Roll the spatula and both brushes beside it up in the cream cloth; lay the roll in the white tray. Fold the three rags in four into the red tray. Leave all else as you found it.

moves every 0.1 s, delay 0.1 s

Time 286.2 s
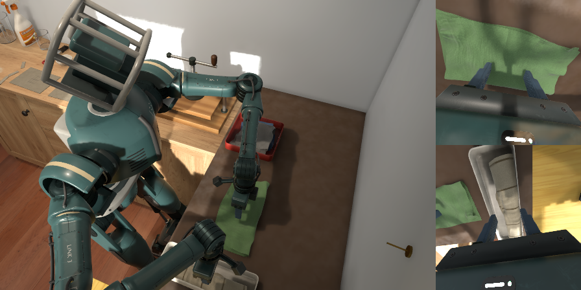C548 R496727330500600501466501406050e434667288 L522748395499600500534500594069e528676467

R500500500
hold
hold
hold
L499511499
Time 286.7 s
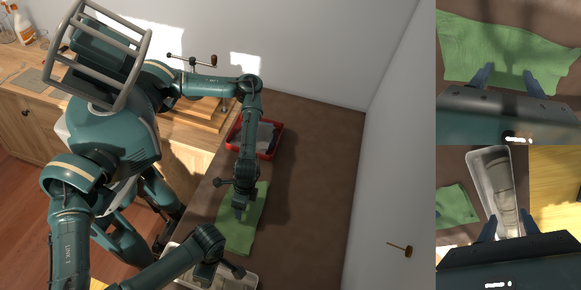C548 R496727330500600501466501406050e434667288 L522748395499600500534500594069e528676467

L499520499
L499519499
L500511500
L500506500
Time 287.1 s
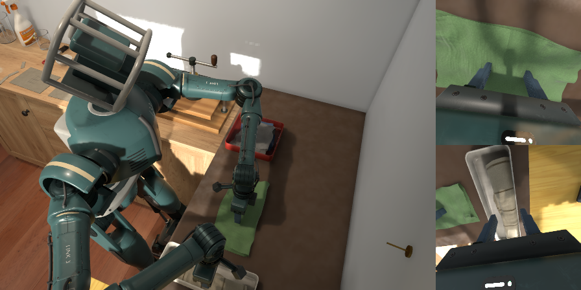C548 R496727330500600501466501406050e434667288 L521755394499600499534501594069e528680466

hold
L500504500501500500500
hold
L500504500501500500490
L500504501501500500490
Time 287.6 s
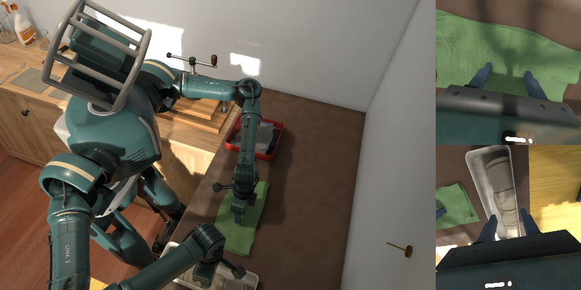C548 R496727330500600501466501406050e434667288 L521755394499600499535501594061e528680466

L500504501
hold
L500504502501500500490
L500504502501500500490
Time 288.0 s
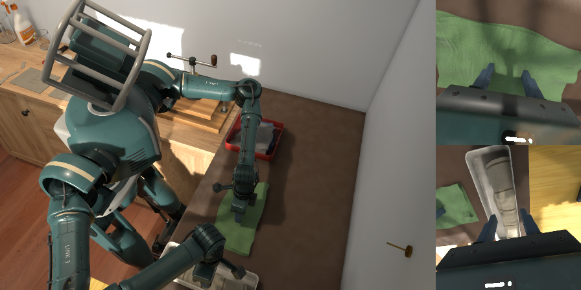C548 R496727330500600501466501406050e434667288 L521755394499600499535501594051e528680466

L500504502501500500503
hold
L499504501501500500493
L499504500501500500490
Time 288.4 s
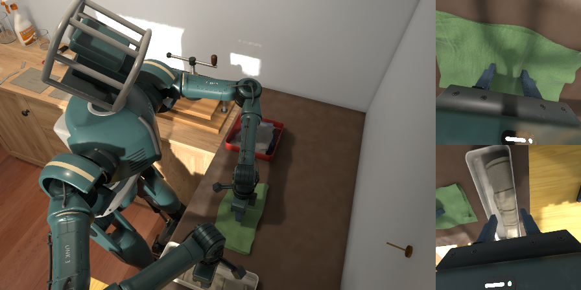C548 R496727330500600501466501406050e434667288 L521755394499600499535501594046e528680467

hold
L500504502
L500504502501500500490
L500504502501500500490
L500504502501500500490
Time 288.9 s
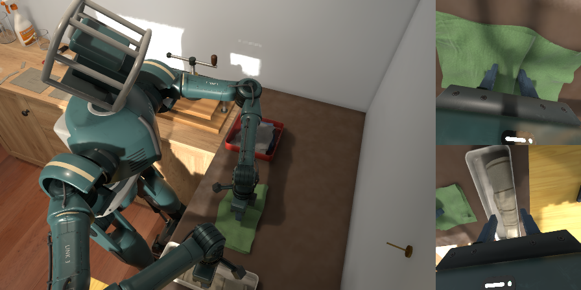C548 R496727330500600501466501406050e434667288 L521755394499600499534501594035e528680466

hold
L500504501501500500493
hold
hold
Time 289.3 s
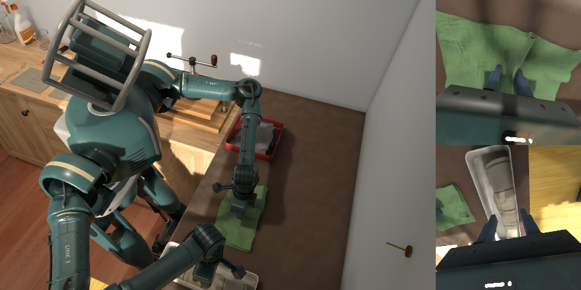C548 R496727330500600501466501406050e434667288 L521755394499600499535501594028e528680466

L500504502
L500504502501500500490
L500504502501500500490
hold
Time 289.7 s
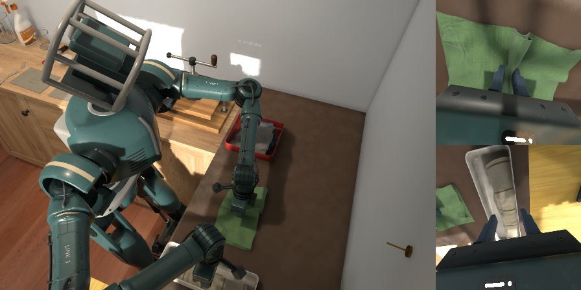C548 R496727330500600501466501406050e434667288 L521755394499600500535501594019e528680466

L500504501501500500503
L500503501501500500497
L500502501
L500500501501500500491
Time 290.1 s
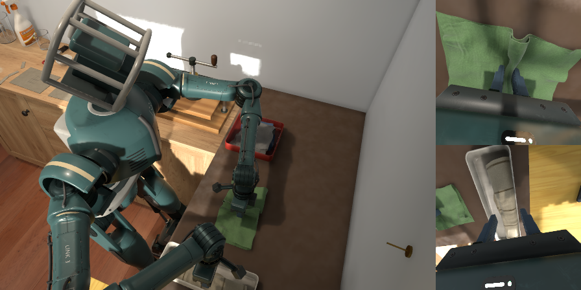C548 R496727330500600501466501406050e434667288 L521755394499600500535500594016e528680466

L500497501500500500495
L500496500
L500497500
hold
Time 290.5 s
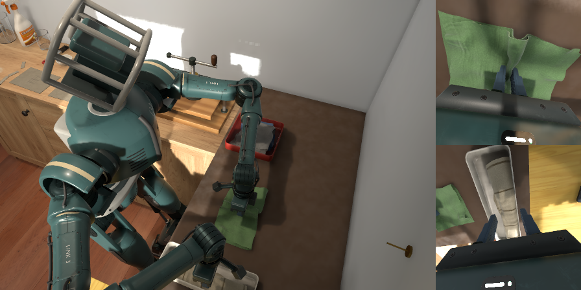C548 R496727330500600501466501406050e434667288 L521754394499600500535500594013e528679467

hold
L500500500500500500494
L500500500500500500494
L500500500500500500494
hold
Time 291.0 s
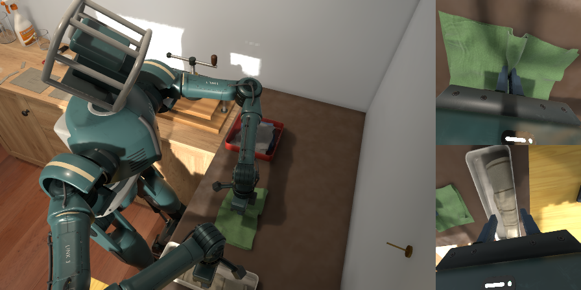C548 R496727330500600501466501406050e434667288 L521753394499600500535500594004e528679467

hold
hold
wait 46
R500498500 L500498500e500496497
R500492500e501492500 L500493500e501488499
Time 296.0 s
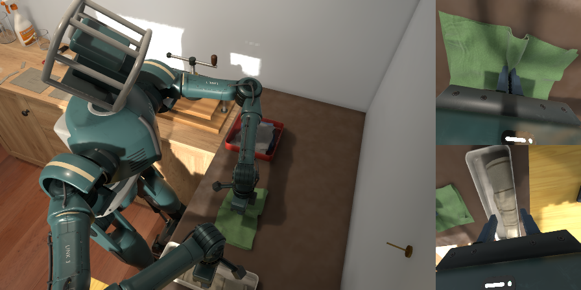C548 R496727330500600501466501406050e434667288 L521753395499600500535500594004e528679466

R500485500e501484500 L500485500e500483499
R500478500e501479500 L500477500e500479499
R500474500e501476500 L500473500e500476500
R500473500e500476500 L500473500e500475500
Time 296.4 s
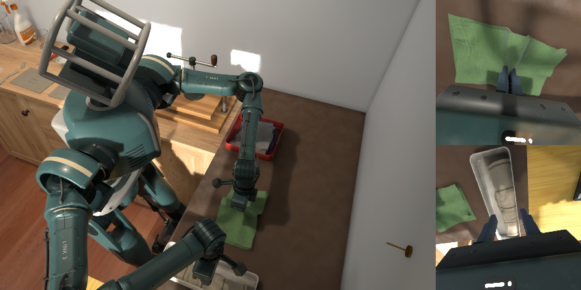C548 R496719330500600501466501406050e434659288 L521746395499600500535500594004e528670467

R500476500e500477500 L500476500e500477499
R500478500e500478500 L500478500e500478499
R500480500e501479500 L500479500e500479499
R500479500e501478500 L500479500e500479499
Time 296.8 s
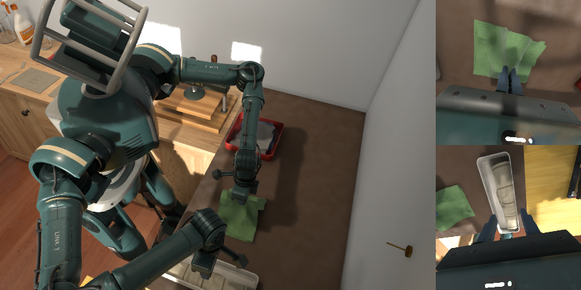C548 R497709330500600501466501406050e434649288 L521735394499600500535500594004e528659467

R500482500e501479500 L500482500e500480499
R500488500e501484500 L500488500e500485498
hold
hold
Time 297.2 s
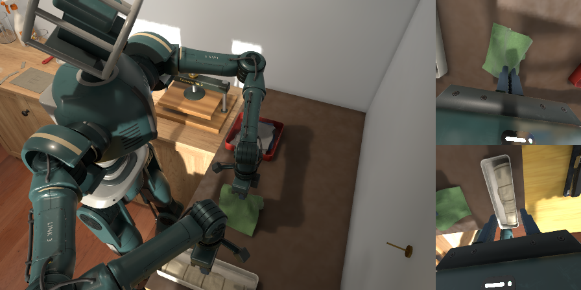C548 R496702330500600501466501406050e434642288 L521728394499600500535500594004e528653466

hold
hold
hold
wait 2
L501488508500499500500
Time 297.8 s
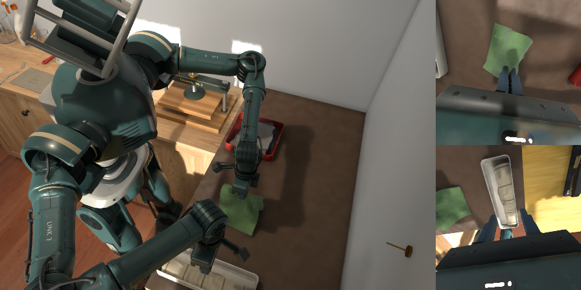C548 R496702330500600501466501406050e434642288 L521729394499600500535500594004e528653466

L502478518
L503479528500499499500
L503485535501499500500
L503491538501499500500
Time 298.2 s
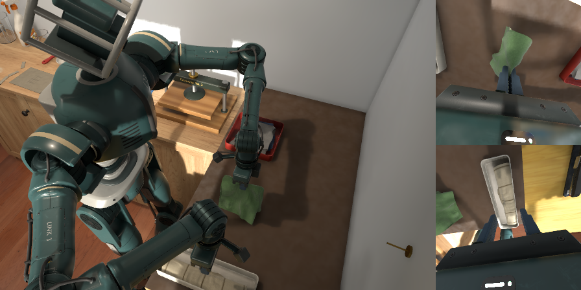C548 R496702330500600501466501406050e434642288 L522721403500600500533500594004e528649478

L503495539500499500500
L504498539500499500500e491495539
L506500539e489496537
L506502538501499500500e488498536
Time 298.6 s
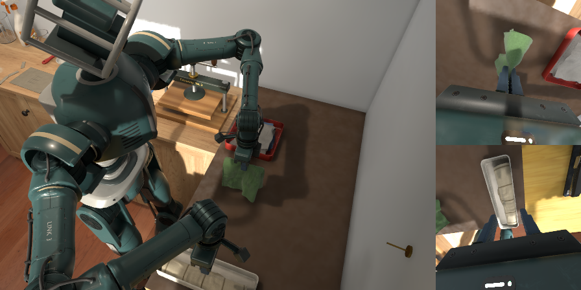C548 R496702330500600501466501406050e434642288 L524719420500600500532500595004e524647495

L506503538e485500536
L507503537500499500500e484500533
L507503535e483500530
L508504532e483500527
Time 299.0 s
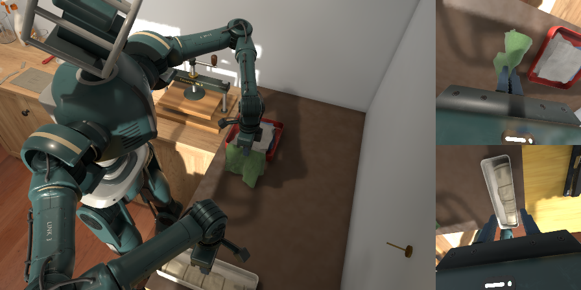C548 R496702330500600501466501406050e434642288 L527720437501600500531500595004e517647511

L508504530
L507504527499499501500
L506504523496499502500
L506504521495500502500
